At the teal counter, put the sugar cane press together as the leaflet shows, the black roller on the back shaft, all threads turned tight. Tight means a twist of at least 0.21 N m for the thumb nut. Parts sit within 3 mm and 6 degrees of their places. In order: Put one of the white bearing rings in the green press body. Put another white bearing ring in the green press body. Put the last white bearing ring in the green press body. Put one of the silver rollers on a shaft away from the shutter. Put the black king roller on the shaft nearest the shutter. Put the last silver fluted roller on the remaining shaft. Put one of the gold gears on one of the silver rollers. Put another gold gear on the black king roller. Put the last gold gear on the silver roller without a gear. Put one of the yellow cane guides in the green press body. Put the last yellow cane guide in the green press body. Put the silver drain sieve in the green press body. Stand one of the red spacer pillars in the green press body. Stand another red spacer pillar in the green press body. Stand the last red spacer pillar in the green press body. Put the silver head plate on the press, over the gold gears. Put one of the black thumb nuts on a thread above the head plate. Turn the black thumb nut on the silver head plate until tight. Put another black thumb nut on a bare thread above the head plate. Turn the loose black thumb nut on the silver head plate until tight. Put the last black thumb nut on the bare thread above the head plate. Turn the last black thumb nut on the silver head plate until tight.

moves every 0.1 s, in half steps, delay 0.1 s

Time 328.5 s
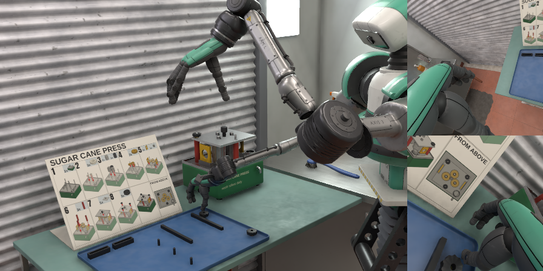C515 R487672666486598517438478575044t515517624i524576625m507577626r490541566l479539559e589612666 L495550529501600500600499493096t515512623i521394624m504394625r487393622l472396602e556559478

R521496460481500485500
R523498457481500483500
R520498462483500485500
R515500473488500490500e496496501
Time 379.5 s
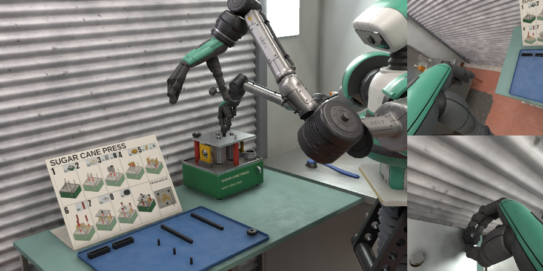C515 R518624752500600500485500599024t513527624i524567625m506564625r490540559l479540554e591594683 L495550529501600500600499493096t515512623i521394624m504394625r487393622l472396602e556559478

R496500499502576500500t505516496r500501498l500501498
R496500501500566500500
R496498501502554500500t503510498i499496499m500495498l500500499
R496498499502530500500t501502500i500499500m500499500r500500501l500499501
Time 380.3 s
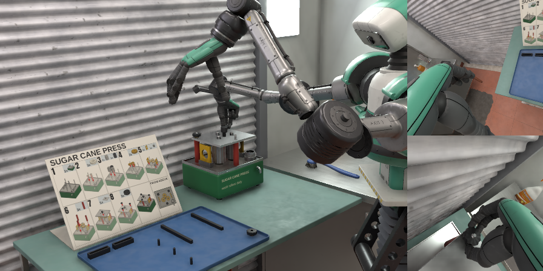C515 R518624752501600501532499595028t512525624i524569625m506567626r490541558l478540553e581587679 L495550529501600500600499493096t515512623i521394624m504394625r487393622l472396602e556559478

R500500502500428500500t501497500i500502500m500502500
R500502500500408500500i500501500
R502500502500394500500
R504500501498388500500t499498500i500499500m501501500
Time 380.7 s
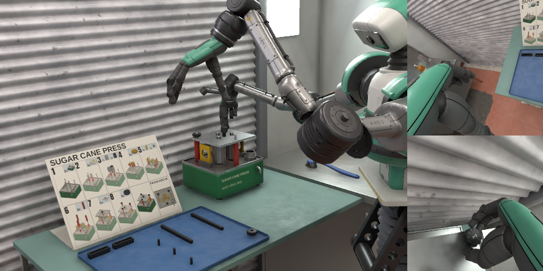C515 R517624752501600501477499597032t514523624i524571625m506569625r490540558l478540553e596596685 L494550529501600500600499493096t515512623i521394624m504394625r487393622l472396602e556559478

R503500504498388502500
R501500504498388502500t501500500m500499500r500500502l501500502
R501500504498396502500t502505500i500495500m499494500r500500508l501499507
R500498502498406502500
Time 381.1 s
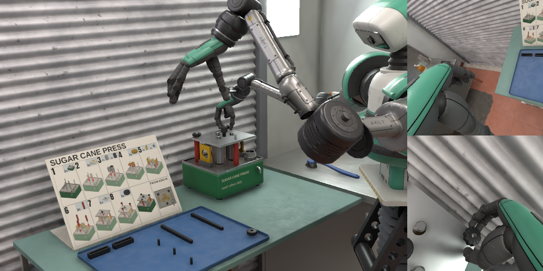C515 R518624752502600501415501553033t514522624i524570625m507569626r490540559l479539554e602593689 L495550529501600500600499493096t515512623i521394624m504394625r487393622l472396602e556559478

R498498500498418502500i499500500m500494500
R500500498498446500500t500501500i500500499m500501499
R501500496500484500500t500505499i500494498m500497498r500500499l500501500
R503500493500532500500t500511497i500489498m500495497r500500497l500500498
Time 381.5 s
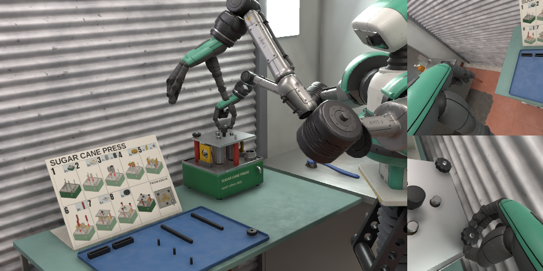C515 R518624753501600501400501510029t516525624i523572626m506565625r490540566l479539560e595585690 L494550530501600500600499493096t515512623i521394624m504394625r487393622l472396602e556559478

R503500493498568500500t501517495i499486497m500491497l501500497
R503500495498592500500t502516496i499491498r500500497l501500497
R501500496498604500500t504514496r500500497l501501497
R499500494500608500500t505514497m499491497r500500497
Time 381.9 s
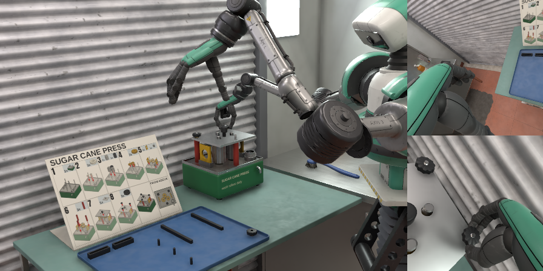C515 R518624753501600501416500554023t513528623i524567625m506564625r490540563l479539557e603594689 L495550529501600500600499493096t515512623i521394624m504394625r487393622l472396602e556559478

R497500494500608502500t504513497m499492497l500500498
R497498496500580502500t502506499i500497499m500497499r499500500l500499500
R497500496500540500500t499500500i500501500m501501500r500500502l500500501
R498500498t500499500m501502500
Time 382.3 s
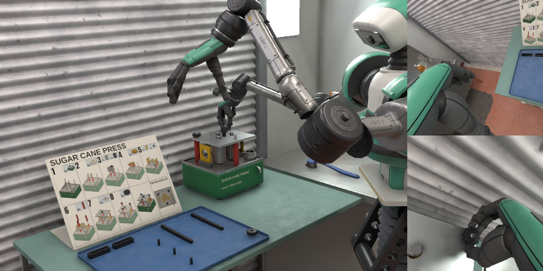C515 R518624752500600501459499591023t513527624i524567625m506564625r490540560l479539555e599596687 L495550529501600500600499493096t515512623i521394624m504394625r487393622l472396602e556559478

Rt501498500i500502500m500502500
Rt501498500i500502500m500502500
Rt501498500i500502500
Ri500501500m500501500
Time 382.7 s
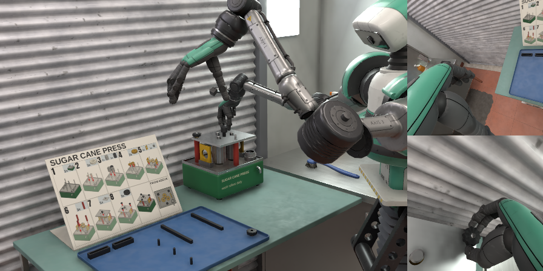C515 R518624752501600501463500593029t513525624i524570625m506567625r490540562l479539556e598595686 L495550529501600500600499493096t515512623i521394624m504394625r487393622l472396602e556559478

R498500500500488500500t500500499
R500500500500454500500t500501500
R502500500500420500500
R502498502500402500500
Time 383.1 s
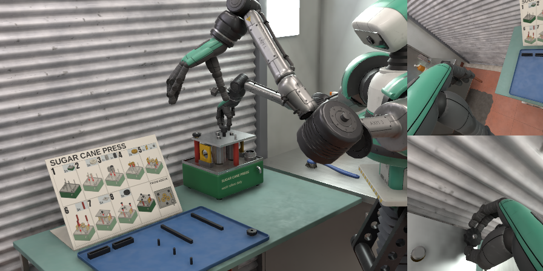C515 R517624752501600501446500584030t513524623i524570625m506568625r490540562l479539556e602595688 L494550529501600500600499493096t515512623i521394624m504394625r487393622l472396602e556559478

R503498504500398500500
R501498504498398502500
R500498502498408502500t502502501i500497500m501500500r500500504l500500504
R498498498500444502500t502503500i500496500m500501500
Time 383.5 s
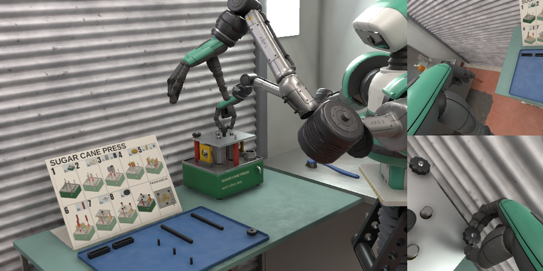C515 R518624753501600501404501529030t513525624i524571625m506568625r490540563l479540556e599588690 L495550529501600500600499493096t515512623i521394624m504394625r487393622l472396602e556559478

R499498496500478502500t502504500i500501500
Rt501503500i499500500m500498500
Rt502516496i499494499m500492498r500500498l500500498
Rt504527491i498486497m499486495r500500497
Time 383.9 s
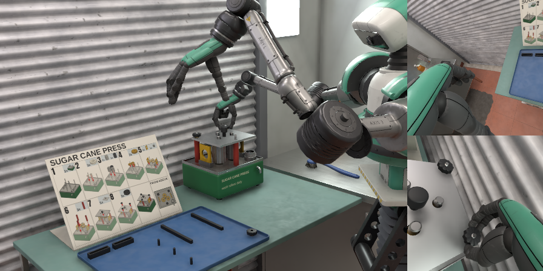C515 R518624752500600501401500513028t514526624i523570625m506569625r490540566l479539560e597586690 L495550529501600500600499493096t515512623i521394624m504394625r487393622l472396602e556559478

R498500500500508500500t504532487i498484495m499483493l501500497
R498500500500526500500r500500497l501500497
R500500500500544500500t505532487i498484495r500500497
R500500500500554500500l500500498
